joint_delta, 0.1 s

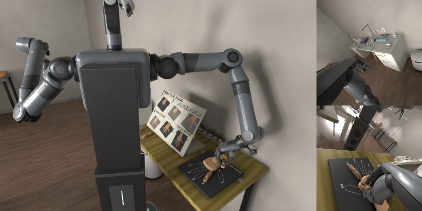R joints -1 99 -123 94 45 63 -31, -69 -512 83, 0 0 -100, 48 88 0, 13, tips 17 31 123, 25 61 125, 6 61 124, -14 43 56. L joints -6 42 46 140 63 -110 9, 373 450 441, 0 0 -100, -100 0 0, 96, tips 17 13 122, 29 -106 123, 6 -107 125, -18 -107 121. Torso joints 809. Base. Camera -716 -105 716, 91 -9 -42, -10 -99 0

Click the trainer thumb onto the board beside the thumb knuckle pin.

R498483499492463466443487t504531487i499483493m500485493r500500500 L499499500500500500499500 B500500500
